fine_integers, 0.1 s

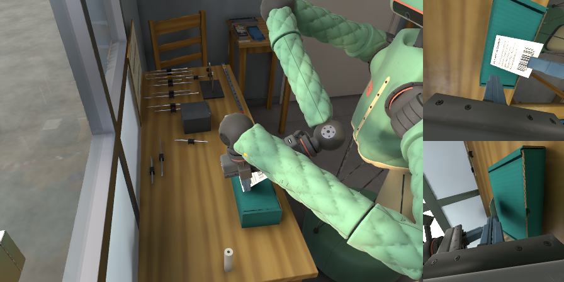R 525 424 910, 81 25 -53, -51 -16 -85, 0. L 574 494 904, -16 -5 -99, -95 -28 17, 0. Camera 549 1139 1601, 15 -76 -64, -98 -17 -2
52457,42364,90960,-17890,13199,-7353,18,57378,49416,90377,24013,-17986,-1526,0

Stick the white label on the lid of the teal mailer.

52617,42361,89483,-17895,13201,-7351,0,57841,47502,89480,24014,-17990,-1545,0
